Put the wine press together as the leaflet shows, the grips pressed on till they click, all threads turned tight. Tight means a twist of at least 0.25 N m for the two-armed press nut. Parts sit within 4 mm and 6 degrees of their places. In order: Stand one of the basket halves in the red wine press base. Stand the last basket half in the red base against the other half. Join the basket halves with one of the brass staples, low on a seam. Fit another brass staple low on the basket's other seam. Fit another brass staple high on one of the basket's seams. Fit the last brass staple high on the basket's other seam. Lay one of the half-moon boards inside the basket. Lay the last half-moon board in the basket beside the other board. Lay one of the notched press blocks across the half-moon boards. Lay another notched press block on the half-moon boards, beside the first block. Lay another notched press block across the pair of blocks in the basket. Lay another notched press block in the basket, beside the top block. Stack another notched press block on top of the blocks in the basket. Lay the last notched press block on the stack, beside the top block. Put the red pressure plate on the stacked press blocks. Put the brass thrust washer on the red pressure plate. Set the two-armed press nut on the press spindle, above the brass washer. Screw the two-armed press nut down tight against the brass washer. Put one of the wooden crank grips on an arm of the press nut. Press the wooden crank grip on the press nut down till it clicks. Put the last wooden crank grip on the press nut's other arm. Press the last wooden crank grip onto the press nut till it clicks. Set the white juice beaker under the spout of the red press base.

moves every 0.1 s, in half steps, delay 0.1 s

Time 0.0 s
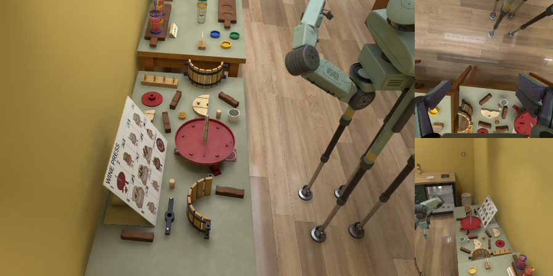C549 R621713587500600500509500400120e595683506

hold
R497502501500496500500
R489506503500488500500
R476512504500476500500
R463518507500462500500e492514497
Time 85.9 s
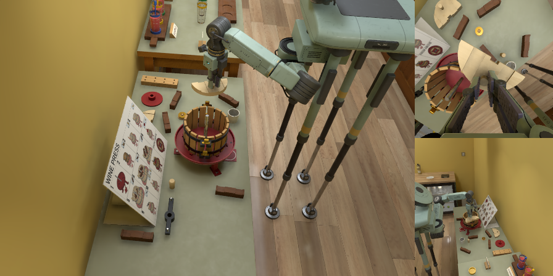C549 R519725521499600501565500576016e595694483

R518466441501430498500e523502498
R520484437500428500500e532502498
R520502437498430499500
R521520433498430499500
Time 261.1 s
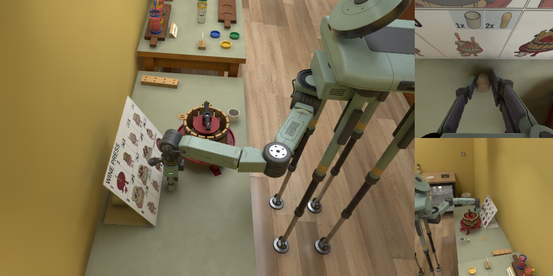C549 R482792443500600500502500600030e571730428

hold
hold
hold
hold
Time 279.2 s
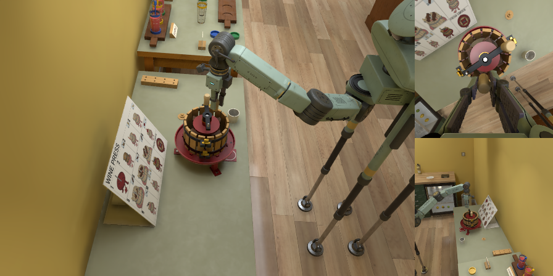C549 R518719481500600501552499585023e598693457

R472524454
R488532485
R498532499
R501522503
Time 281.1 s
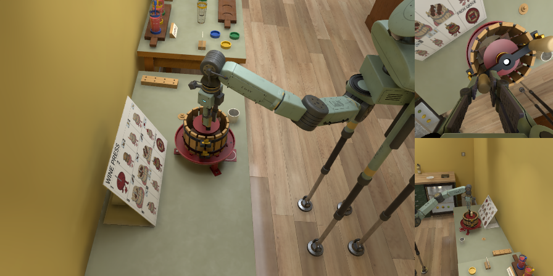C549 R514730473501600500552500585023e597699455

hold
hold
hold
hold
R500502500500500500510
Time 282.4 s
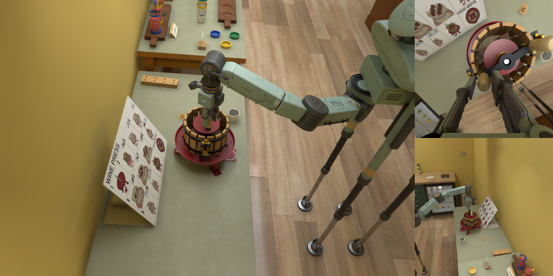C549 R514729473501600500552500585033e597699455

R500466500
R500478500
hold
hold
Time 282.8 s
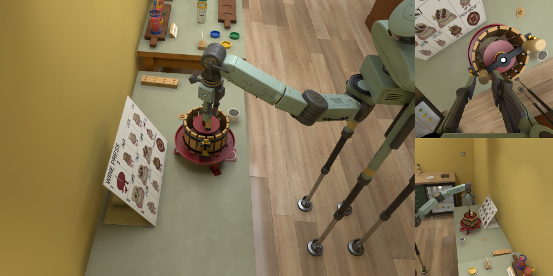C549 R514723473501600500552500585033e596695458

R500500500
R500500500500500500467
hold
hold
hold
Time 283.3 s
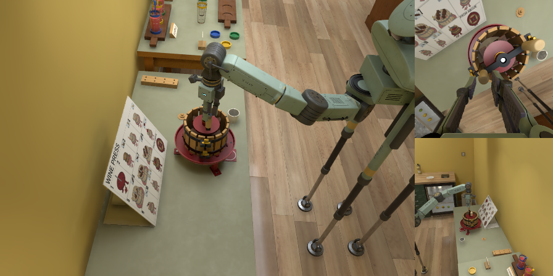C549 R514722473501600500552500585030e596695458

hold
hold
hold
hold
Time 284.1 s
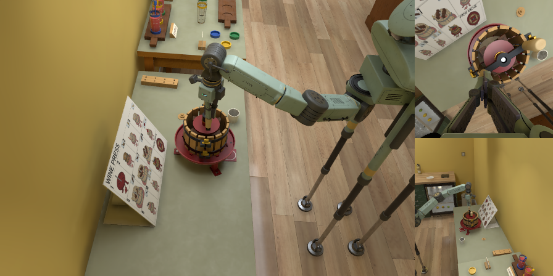C549 R514723473501600500552500585000e596696458

R500514500
R500520500
R498524499
R497524501
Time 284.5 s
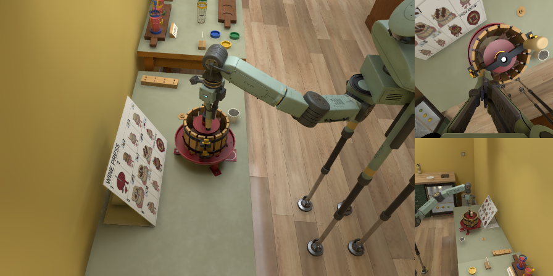C549 R515724473500600500552500585000e597696456

R497526501
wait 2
R497512501
R497498501
R501472503
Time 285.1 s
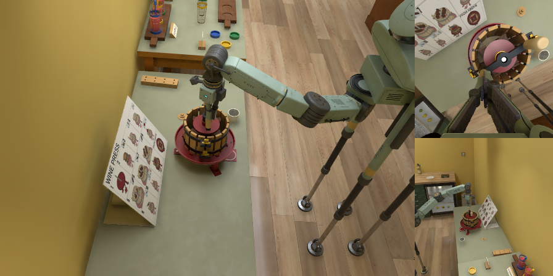C549 R514724473500600500552500585000e597696456

R509450508501502503540
R533456530506506509540
R560482551512510515540
R579496566514514518540
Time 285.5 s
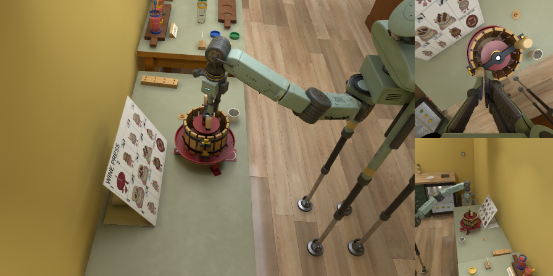C549 R517717476498600502554500584006e599693456

R587498575515514521540
R585506579518514520540
R580514576519516519540e551544440
R569532571522516518533
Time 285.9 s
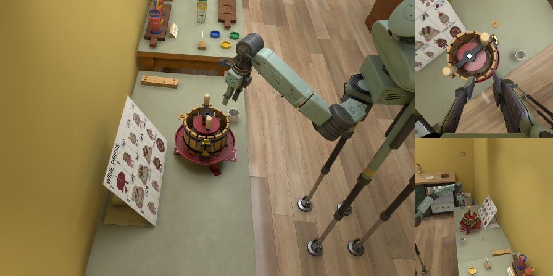C549 R535717491483598513562500579041e614695440

R554548564522516518500
R541570559522516518500
R527586555521516515500
R520600552524516515500
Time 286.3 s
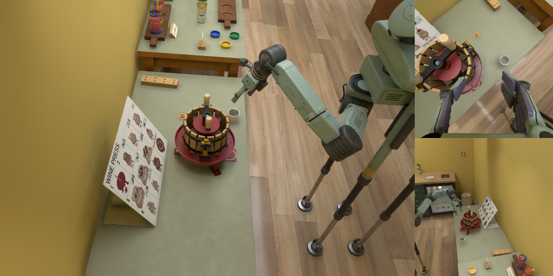C549 R547726505472591529571500571074e621709429

R515606552523516516500
R514608549523516516500
R513608551523516516500
R513608551523514516500
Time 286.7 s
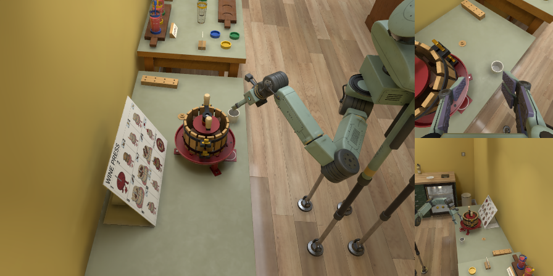C549 R551748516466582546578498562074e626732424

R514604549523514516500
R514600546521514515500
R511590540518512513500
R510568530513510510500
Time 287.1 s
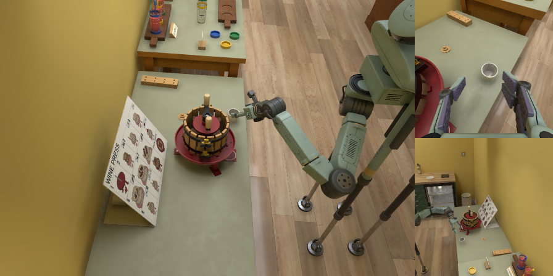C549 R553771527462568563585498553074e634758425

R506540518507506507500
R505520508
R502508501
R500502500500500500500
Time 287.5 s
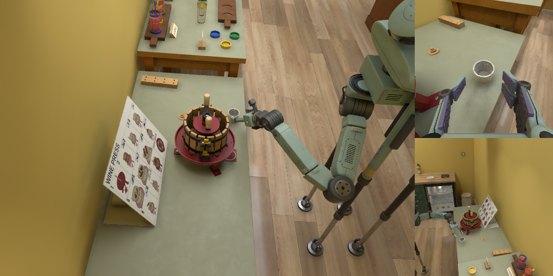C549 R555781531462562569587500549074e639769427

hold
hold
R496508507
R489518517
R484528530
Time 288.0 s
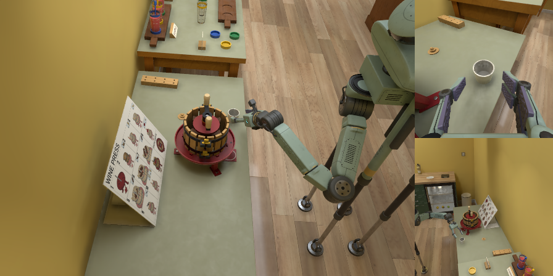C549 R555782532462562569587500549074e639770428

R479536538
R479536538
R482530533
R487522525
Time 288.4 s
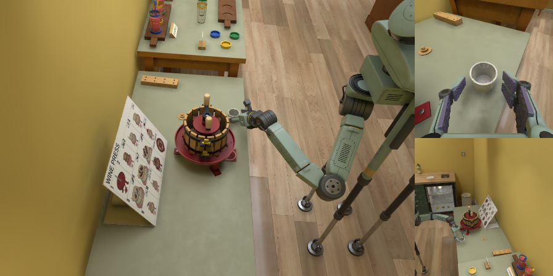C549 R550789539462562569588500548074e632773432

R491516515
R496508507
hold
hold
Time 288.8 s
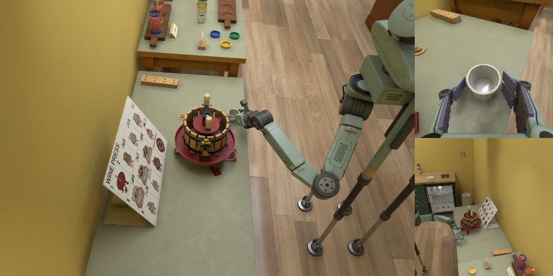C549 R548792543462562569587500548074e629775434

R500500500500502500472
hold
R500500500500500500500
hold
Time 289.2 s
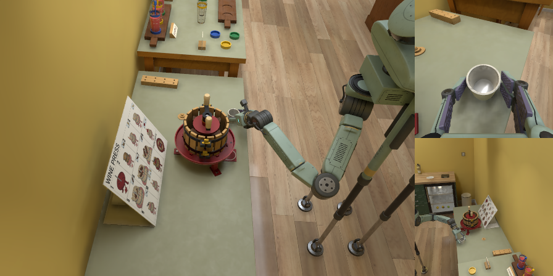C549 R548792543462562569588500548065e629774434

hold
hold
hold
R500500500500500500492
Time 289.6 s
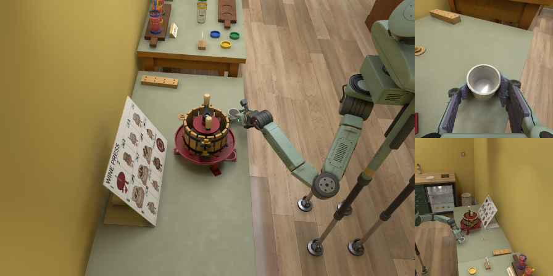C549 R548792543462562569588500548052e629774434

hold
hold
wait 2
R500484500
R502468497
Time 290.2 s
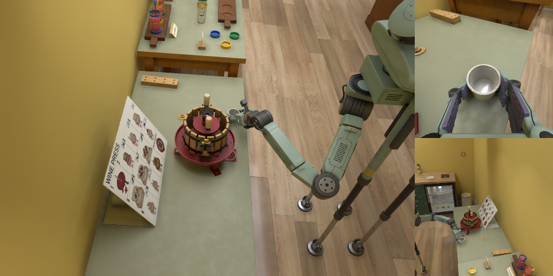C549 R548792543462562569588500548052e629774434

R513462480e512488489
R525464456
R539476430
R547486414
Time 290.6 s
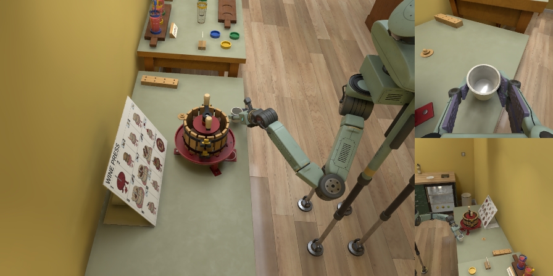C549 R552785536462562569588500548052e633772431

R549492406500498500500
R542496401500492500500
R528498402500482500500
R513498400499470497500e594502497
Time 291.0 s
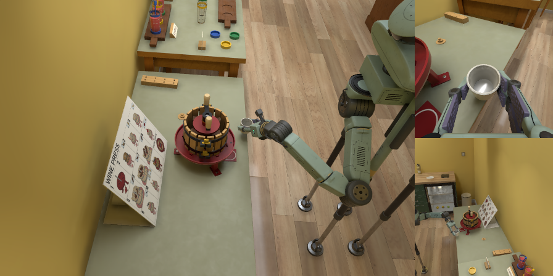C549 R561783516458561567585500553052e655771425

R498498397499458497500
R486500393500448500500
R478500392500442500500
R472504400500444500500
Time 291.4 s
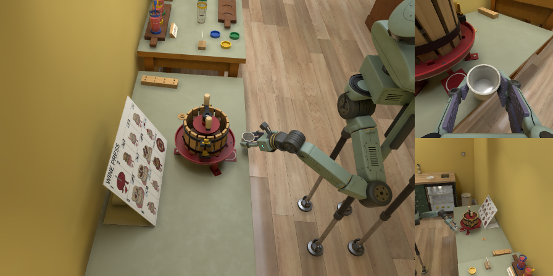C549 R560783494439561551564500577052e674772425

R473518434498460499500
R476530474498480499500
R482530496499492502500
R489522503
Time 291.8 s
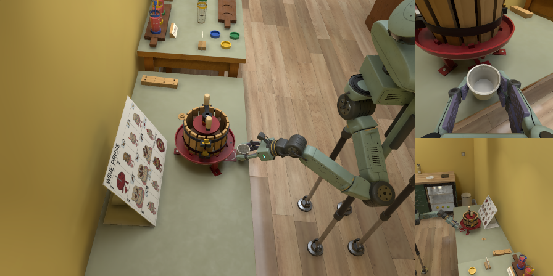C549 R555787482429562534543500590052e679774427

R494512501
hold
hold
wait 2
R495500504
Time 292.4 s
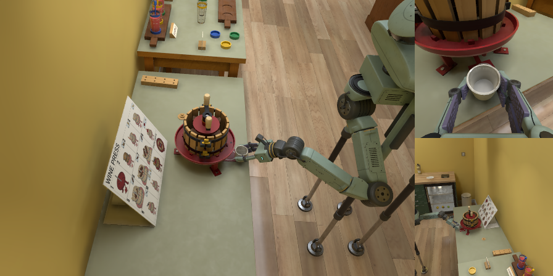C549 R554789482429561534543500590052e678776428

R490502505
R483504508
R479504511
R482504510
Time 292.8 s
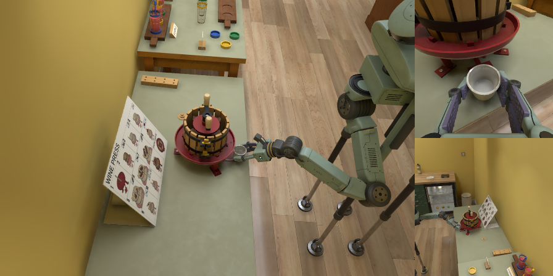C549 R552790484429561534543500590052e675777428

R486504508
R490502505
R487500506
R483500508
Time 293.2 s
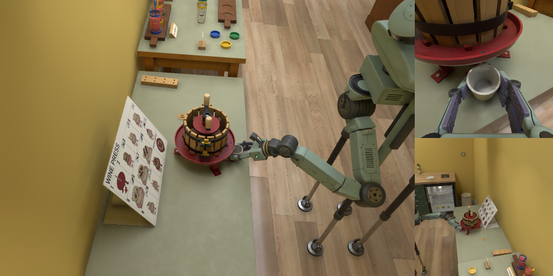C549 R548791485429561534543500590052e671777428

R479500511
R477500511
R477500511
R484504507
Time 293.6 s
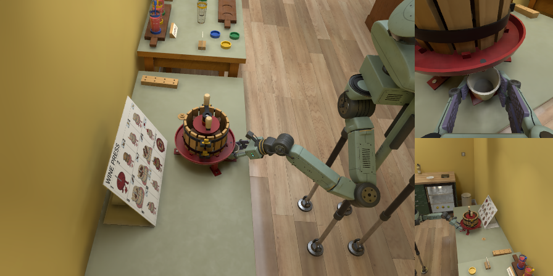C549 R544791487429562534543500590052e666778428

R493506503
R500504500
R501504498
hold
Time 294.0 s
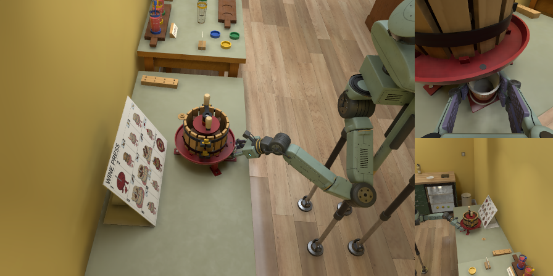C549 R542792488429561534543500590052e663778428

hold
R500500500500500500500
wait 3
R500500500500500500512
hold
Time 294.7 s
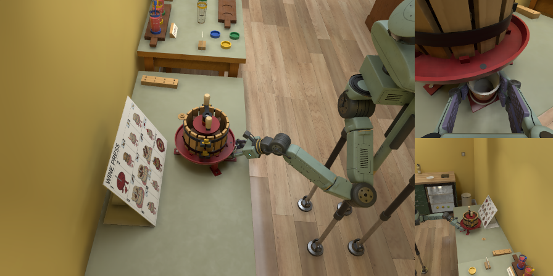C549 R542792488428561534543500590052e664779428

hold
hold
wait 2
R503498499
R508494495
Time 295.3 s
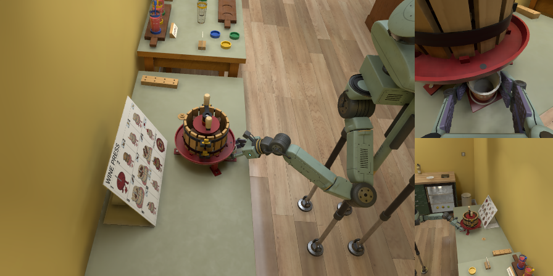C549 R542792488428561534543500590064e664779428

R517486492
R527476486
R537464483
R545450481
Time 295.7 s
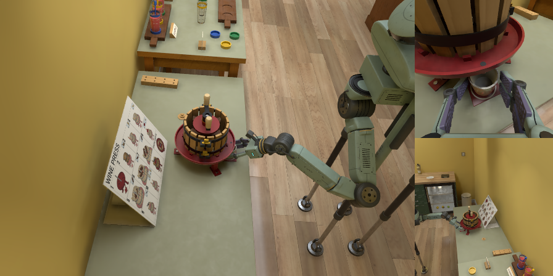C549 R546789487428561534543500590064e667777428

R544440475501500498516
R540434466
R534432460
R527430453
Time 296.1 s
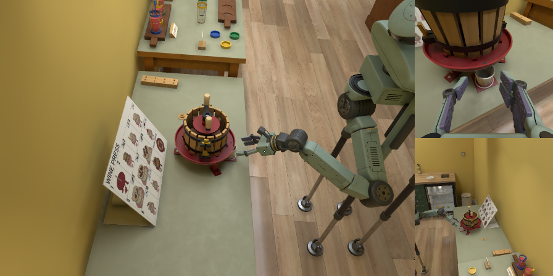C549 R555776481429561534543499590068e676770425

R523430448
R521436452
R516444458
R511462471
